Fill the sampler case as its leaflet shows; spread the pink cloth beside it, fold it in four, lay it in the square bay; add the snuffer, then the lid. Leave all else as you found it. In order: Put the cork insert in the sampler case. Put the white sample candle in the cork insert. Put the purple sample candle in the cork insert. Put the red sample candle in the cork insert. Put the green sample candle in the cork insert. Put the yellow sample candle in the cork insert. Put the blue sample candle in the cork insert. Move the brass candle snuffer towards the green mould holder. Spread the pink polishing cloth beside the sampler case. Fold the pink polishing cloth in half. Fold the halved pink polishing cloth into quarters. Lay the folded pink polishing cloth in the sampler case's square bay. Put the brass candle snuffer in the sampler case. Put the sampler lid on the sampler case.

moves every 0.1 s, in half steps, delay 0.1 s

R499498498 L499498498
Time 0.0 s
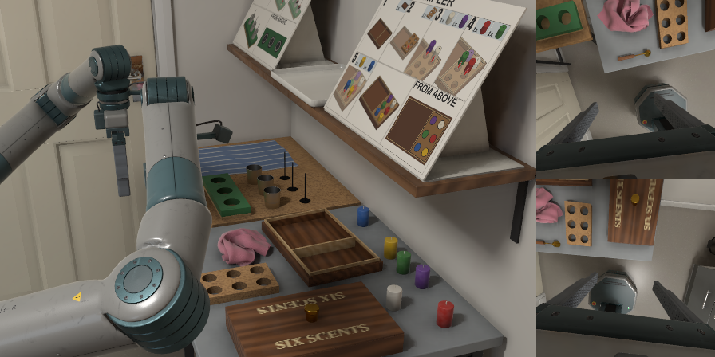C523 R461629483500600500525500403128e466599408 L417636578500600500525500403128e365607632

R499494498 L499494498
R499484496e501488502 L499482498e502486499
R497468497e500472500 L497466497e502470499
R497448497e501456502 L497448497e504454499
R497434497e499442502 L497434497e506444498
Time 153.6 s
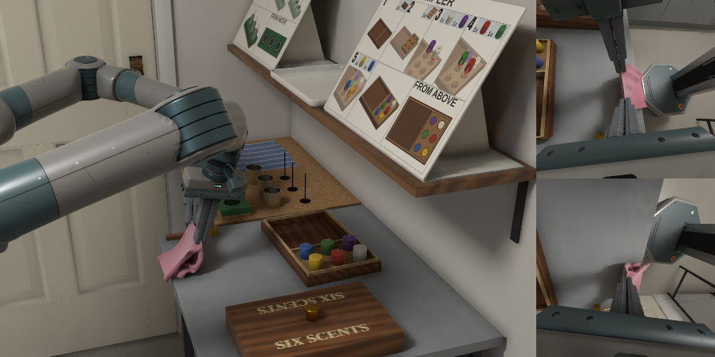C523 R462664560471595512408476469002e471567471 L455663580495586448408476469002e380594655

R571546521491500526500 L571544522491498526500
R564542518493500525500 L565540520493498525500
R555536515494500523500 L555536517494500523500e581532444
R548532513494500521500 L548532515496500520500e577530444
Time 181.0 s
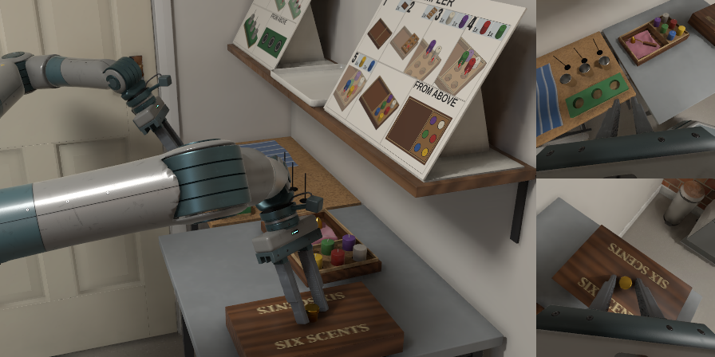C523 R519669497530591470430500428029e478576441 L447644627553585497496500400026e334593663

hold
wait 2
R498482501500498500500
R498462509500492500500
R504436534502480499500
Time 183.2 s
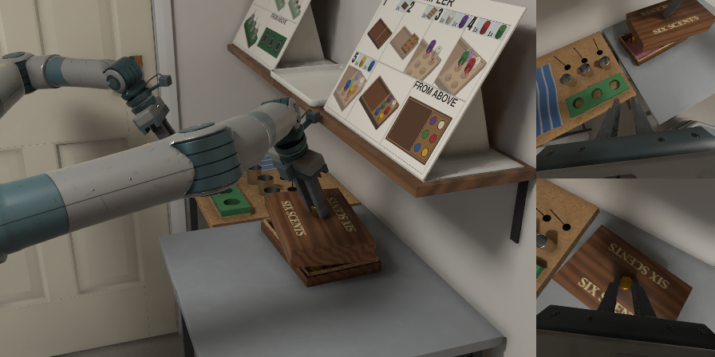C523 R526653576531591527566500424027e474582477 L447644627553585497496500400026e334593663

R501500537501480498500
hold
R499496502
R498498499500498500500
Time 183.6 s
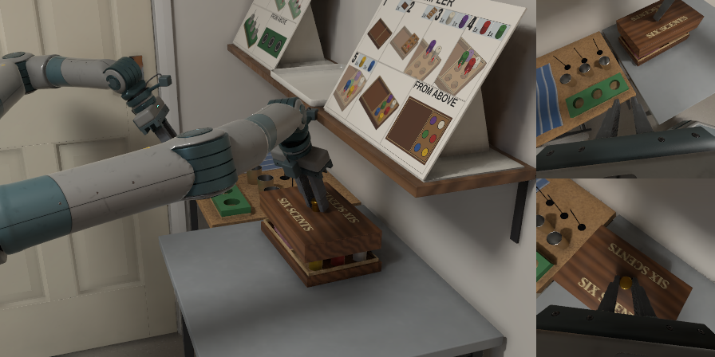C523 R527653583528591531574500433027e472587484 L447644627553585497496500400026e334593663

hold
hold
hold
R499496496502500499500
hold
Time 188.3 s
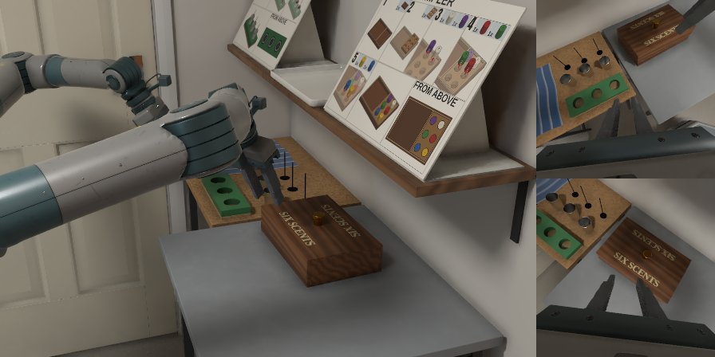C523 R499644575529590531575499433050e474571469 L447644627553585497496499400026e334593663

hold
hold
hold
hold
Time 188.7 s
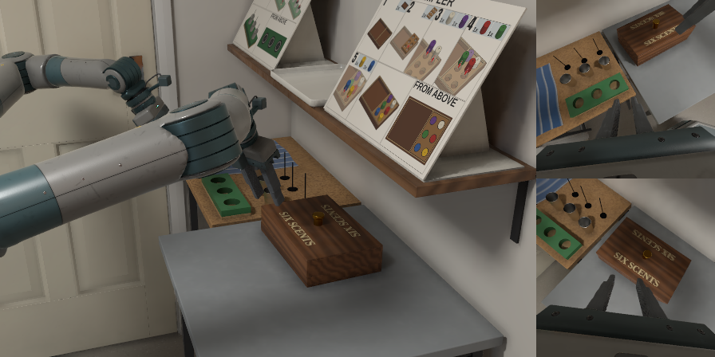C523 R499645575529590531575499433050e474571469 L447644627553585497496500400026e334593663

done
